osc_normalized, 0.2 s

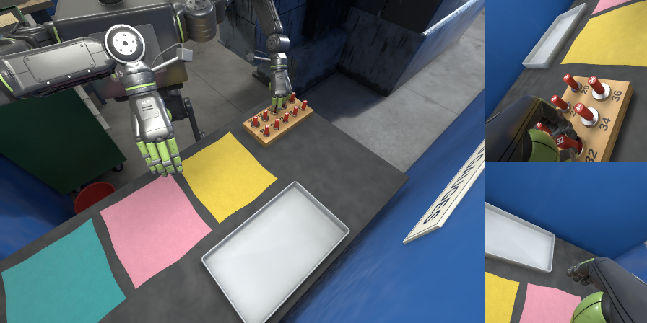R 424 45 273, 0 0 -100, 100 0 0, 96, tips 15 -12 123, 21 106 124, 4 106 125, -13 107 122, -28 104 102. L 171 444 60, 3 1 -100, -97 25 -3, 8, tips 15 -35 124, 23 -57 125, 6 -59 125, -11 -43 56, -22 -42 51. Base. Camera 790 97 705, -53 18 -83, 34 94 -1

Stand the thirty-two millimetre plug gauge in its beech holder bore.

[0.000, 0.000, 0.000, 0.000, 0.000, 0.000, -1.00, 0.000, 0.000, 0.000, 0.000, 0.000, 0.000, 0.000, 0.000, 0.000, 0.000, 0.000, 0.000, 0.000, 0.000, 0.000, -0.002, -0.005, -0.011, 0.000, 0.000, 0.000, 1.00, 0.000, 0.000, 0.000, 0.000, 0.000, 0.000, 0.000, 0.000, 0.000, 0.000, 0.000, 0.000, 0.000, 0.000, 0.000, 0.000, 0.000, 0.000]
